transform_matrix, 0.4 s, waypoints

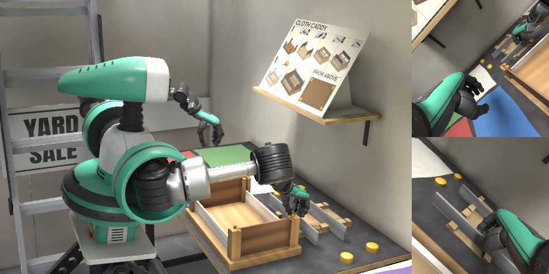R 609 24 853, 7 4 -100, 97 21 8, 0, tips 17 40 123, 21 55 126, 4 53 124, -13 49 121, -28 51 109. L 428 327 1028, 0 0 -100, -98 18 0, 30, tips 15 -25 125, 21 -70 126, 4 -70 125, -13 -69 121, -28 -72 109. Base. Camera -269 -1227 1660, 38 86 -34, 92 -40 2
right matrix: -0.210 0.975 0.075 0.609 0.977 0.207 0.043 0.024 0.027 0.082 -0.996 0.853; gripper: 0.000; thumb: 0.017 0.040 0.123; index: 0.021 0.055 0.126; middle: 0.004 0.053 0.124; ring: -0.013 0.049 0.121; little: -0.028 0.051 0.109
left matrix: -0.181 -0.983 -0.001 0.428 -0.983 0.181 0.005 0.327 -0.004 0.002 -1.000 1.028; gripper: 0.030; thumb: 0.015 -0.025 0.125; index: 0.021 -0.070 0.126; middle: 0.004 -0.070 0.125; ring: -0.013 -0.069 0.121; little: -0.028 -0.072 0.109
base: 0.000 0.000 0.000

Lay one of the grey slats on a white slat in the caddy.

right matrix: -0.208 0.975 0.074 0.608 0.978 0.205 0.042 0.025 0.026 0.082 -0.996 0.900; thumb: 0.019 0.073 0.105; index: 0.019 0.032 0.114; middle: 0.005 0.042 0.119; ring: -0.012 0.045 0.119; little: -0.028 0.052 0.109
left ring: -0.012 -0.069 0.121; little: -0.028 -0.071 0.109
